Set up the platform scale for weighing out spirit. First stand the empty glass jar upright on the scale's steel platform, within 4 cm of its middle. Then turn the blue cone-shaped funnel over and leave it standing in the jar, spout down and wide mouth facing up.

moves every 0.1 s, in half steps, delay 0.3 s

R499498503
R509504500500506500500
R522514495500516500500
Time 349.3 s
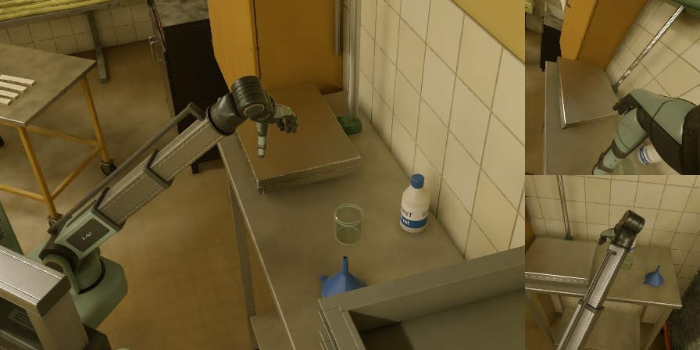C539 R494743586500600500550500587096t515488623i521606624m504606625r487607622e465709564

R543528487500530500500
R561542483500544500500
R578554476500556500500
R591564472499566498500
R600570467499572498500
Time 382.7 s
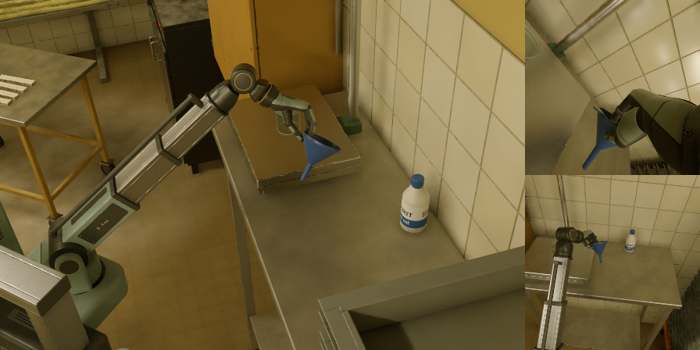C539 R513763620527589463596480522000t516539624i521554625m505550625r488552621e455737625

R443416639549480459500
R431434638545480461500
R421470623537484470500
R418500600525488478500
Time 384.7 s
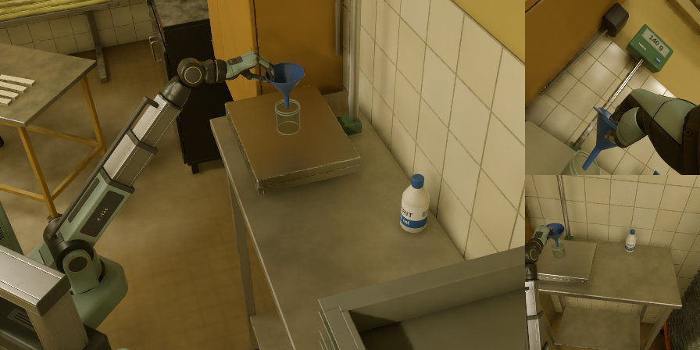C539 R490750669569571512568430521000t516539624i521554625m504550625r488552621e421747644

R501558502
R500542500
R500526500
hold
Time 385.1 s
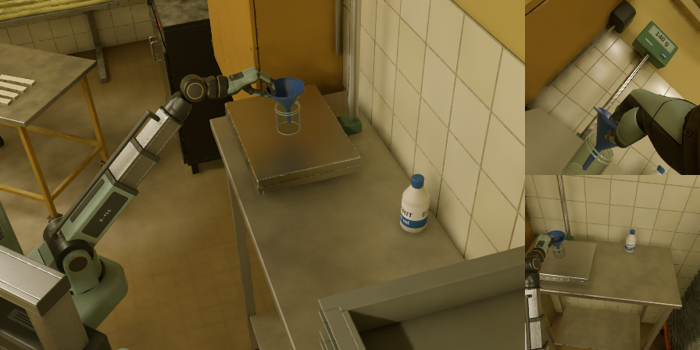C539 R490762670570571511567430522000t516539624i521554625m504550625r488552621e420760644

R501504502
hold
hold
hold
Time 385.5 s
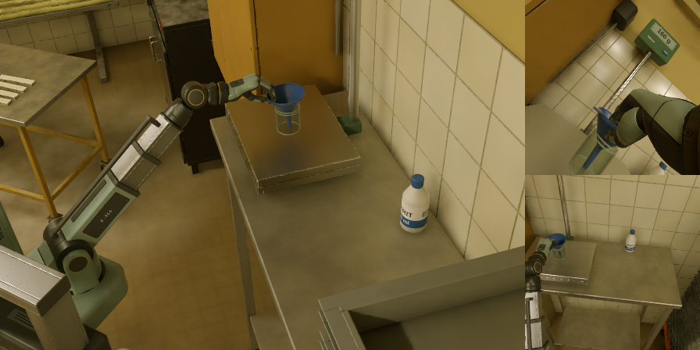C539 R490767669570571511567430522000t516539624i521554625m504550625r488552621e420765644

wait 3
Rt500506498i500496499m500499500r500499500
Rt500499500i500499500m500499500r500499500
R500498500i500501500m500501500r500501500
hold
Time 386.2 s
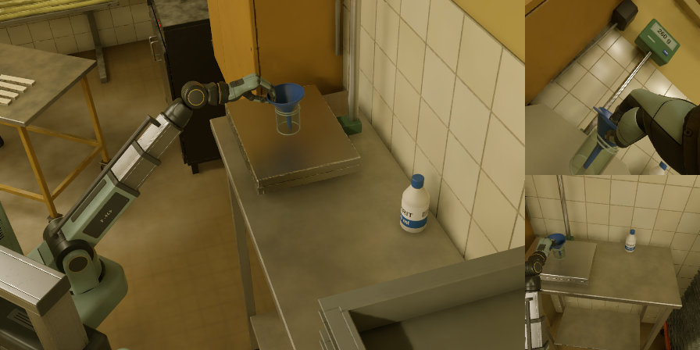C539 R490767670570571511567430522000t516539624i521554625m504550625r488552621e420765644

Rt500500499i500502500m500502500r500502500
Rt500499500m500502500r500502500
R501500502t500495500i500505500m500505500r500505500
R499498503t500492501i500508500m500511500r500508500
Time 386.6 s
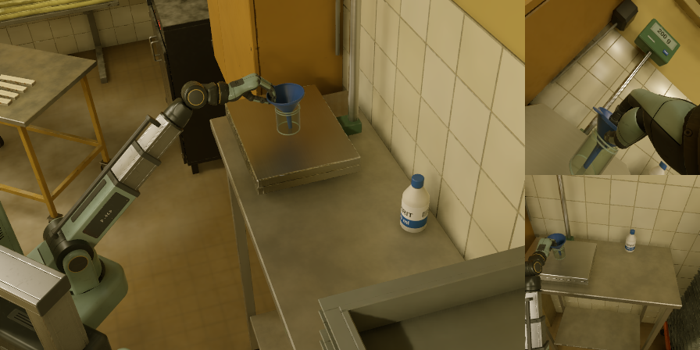C539 R490767669570571511567430522002t516537624i521555626m504551626r488553622e420765644

R494492501499500498500t499490500i500510500m500513500r500508500
R483482497t499489500i500511500m500513500r500509500
R466468495t500489500i500511500m500512500r500510500
R452456493500500496500t500488500i500511500m500511500r500511500
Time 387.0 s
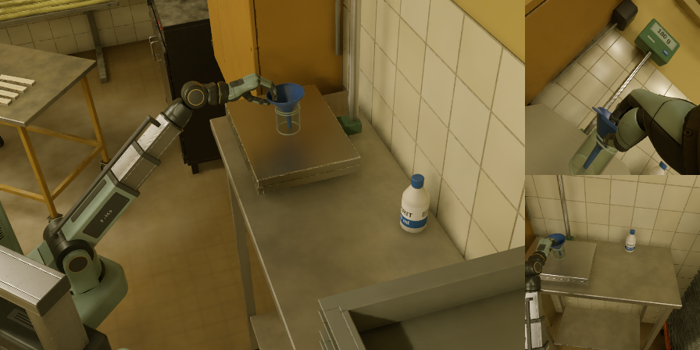C539 R490767669570571511567430522015t516531625i521562626m504560625r488559621e420765644

R430454491501500493500t500488500i500511500m500511500r500512500
R413460488502500490500t500489500i500510500m500511500r500513500
R404472483502500490500t500489500i500510500m500511500r500514500
R405482485502500490500t500490500i500509500m500510500r500513500
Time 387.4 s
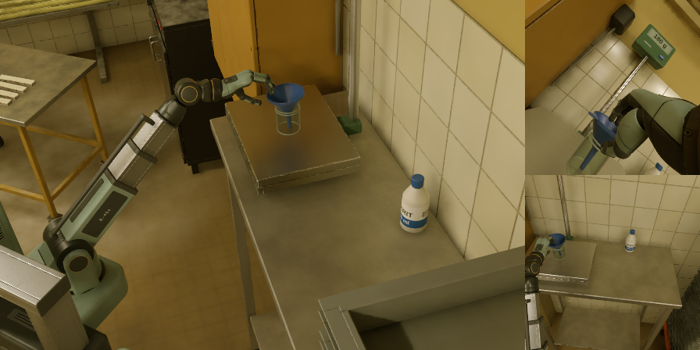C539 R485762669571570511566429523044t515517624i521576626m504576626r488572622e416762643

R419490485502500490500t500494500r500508500
R435492490502500490500t500498500
R459496494
hold
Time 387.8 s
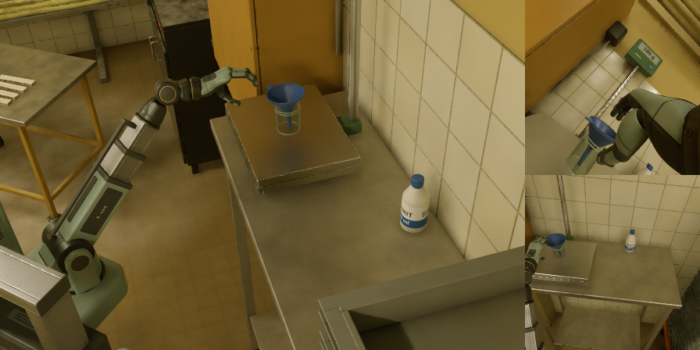C539 R471757666575565512562425522071t515503625i521589626m504589626r487590622e403761641

hold
R500500500
hold
hold
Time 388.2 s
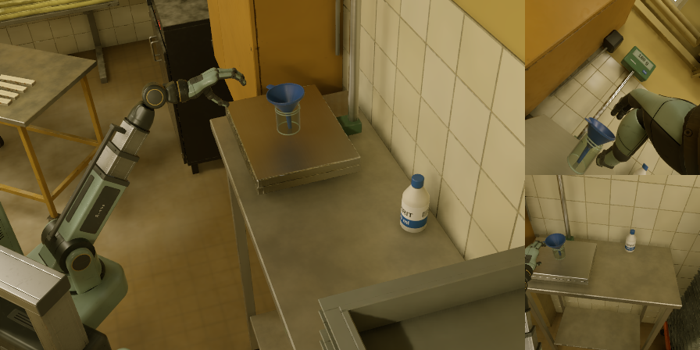C539 R464756665577563512560423521073t515502625i521590626m504591626r487591622e395763639

hold
hold
hold
hold
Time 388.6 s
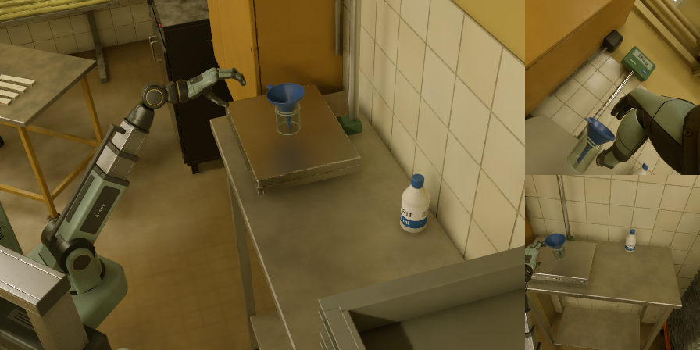C539 R464756665577563512560423521073t515502625i521590626m504591626r487591622e395763639

hold
hold
hold
hold
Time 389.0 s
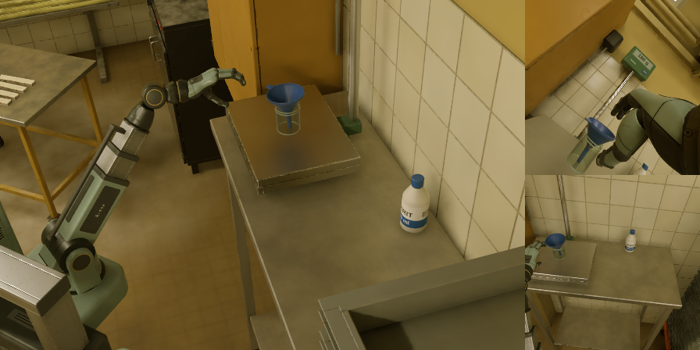C539 R464756665577563512560423521073t515502625i521590626m504591626r487591622e395763639

done
